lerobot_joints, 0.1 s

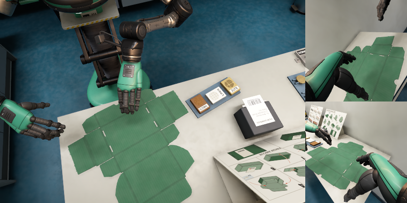R joints 49 48 -26 96 87 -68 9, 560 -177 1015, -11 52 -85, 91 40 13, 96, tips 15 -12 123, 21 106 124, 4 106 125, -13 107 122, -28 104 102. L joints 58 36 -43 110 43 -77 27, 557 77 999, 15 -7 -99, -89 42 -16, 96, tips 15 12 123, 21 -106 124, 4 -106 125, -13 -107 122, -28 -104 102. Torso joints 251. Base. Camera 844 94 1565, -39 10 -92, 29 96 -2
{"right_j1.pos": 49.3, "right_j2.pos": 48.0, "right_j3.pos": -26.1, "right_j4.pos": 95.5, "right_j5.pos": 87.0, "right_j6.pos": -67.9, "right_j7.pos": 9.0, "right_grip.pos": 100, "right_thumb_x.pos": 15.0, "right_thumb_y.pos": -12.1, "right_thumb_z.pos": 123.1, "right_index_x.pos": 21.1, "right_index_y.pos": 105.7, "right_index_z.pos": 124.2, "right_middle_x.pos": 4.0, "right_middle_y.pos": 106.3, "right_middle_z.pos": 125.3, "right_ring_x.pos": -12.5, "right_ring_y.pos": 106.7, "right_ring_z.pos": 121.6, "right_little_x.pos": -28.1, "right_little_y.pos": 104.4, "right_little_z.pos": 102.2, "left_j1.pos": 57.9, "left_j2.pos": 35.7, "left_j3.pos": -43.3, "left_j4.pos": 110.5, "left_j5.pos": 43.2, "left_j6.pos": -77.3, "left_j7.pos": 27.2, "left_grip.pos": 100, "left_thumb_x.pos": 15.1, "left_thumb_y.pos": 12.0, "left_thumb_z.pos": 123.1, "left_index_x.pos": 21.1, "left_index_y.pos": -105.7, "left_index_z.pos": 124.2, "left_middle_x.pos": 4.0, "left_middle_y.pos": -106.2, "left_middle_z.pos": 125.3, "left_ring_x.pos": -12.5, "left_ring_y.pos": -106.9, "left_ring_z.pos": 121.5, "left_little_x.pos": -28.1, "left_little_y.pos": -104.4, "left_little_z.pos": 102.2, "t1.pos": 251.1, "forward.pos": 0.0, "left.pos": 0.0, "turn_left.pos": 0.0}

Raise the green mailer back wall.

{"right_j1.pos": 50.5, "right_j2.pos": 45.7, "right_j3.pos": -26.5, "right_j4.pos": 91.3, "right_j5.pos": 87.3, "right_j6.pos": -67.5, "right_j7.pos": 7.5, "right_grip.pos": 100, "right_thumb_x.pos": 14.9, "right_thumb_y.pos": -12.0, "right_thumb_z.pos": 123.1, "right_index_x.pos": 21.1, "right_index_y.pos": 105.6, "right_index_z.pos": 124.3, "right_middle_x.pos": 3.9, "right_middle_y.pos": 106.3, "right_middle_z.pos": 125.3, "right_ring_x.pos": -12.6, "right_ring_y.pos": 106.7, "right_ring_z.pos": 121.6, "right_little_x.pos": -28.2, "right_little_y.pos": 104.3, "right_little_z.pos": 102.2, "left_j1.pos": 58.5, "left_j2.pos": 33.1, "left_j3.pos": -45.0, "left_j4.pos": 107.3, "left_j5.pos": 38.9, "left_j6.pos": -76.5, "left_j7.pos": 29.3, "left_grip.pos": 100, "left_thumb_x.pos": 15.1, "left_thumb_y.pos": 12.0, "left_thumb_z.pos": 123.1, "left_index_x.pos": 21.1, "left_index_y.pos": -105.7, "left_index_z.pos": 124.2, "left_middle_x.pos": 4.0, "left_middle_y.pos": -106.2, "left_middle_z.pos": 125.3, "left_ring_x.pos": -12.5, "left_ring_y.pos": -106.9, "left_ring_z.pos": 121.5, "left_little_x.pos": -28.1, "left_little_y.pos": -104.4, "left_little_z.pos": 102.2, "t1.pos": 251.2, "forward.pos": 0.1, "left.pos": 0.1, "turn_left.pos": 0.0}
